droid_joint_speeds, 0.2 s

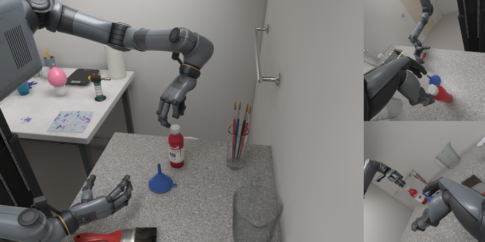R joints -22 24 -3 107 115 -51 -7, 414 -126 108, -3 100 -3, 100 3 0, 86, tips 17 -4 124, 28 98 125, 6 98 125, -17 98 121. L joints 53 35 -38 83 96 -95 -71, 562 80 203, -1 0 -100, 49 87 0, 60, tips 17 -9 124, 27 -85 125, 6 -85 125, -13 -40 67. Torso joints 844. Camera 731 -657 711, -16 81 -57, 98 17 -3

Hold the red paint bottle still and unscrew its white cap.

[0.00, -0.01, 0.00, -0.01, 0.00, 0.00, -0.01, 0.11, 0.000, 0.000, 0.000, 0.000, 0.000, 0.000, 0.000, 0.000, 0.000, 0.000, 0.000, 0.000, 0.01, -0.01, -0.01, -0.02, 0.00, -0.02, -0.04, 0.37, 0.000, 0.000, 0.000, 0.000, 0.000, 0.000, 0.000, 0.000, 0.000, 0.000, 0.000, 0.000, 0.000]
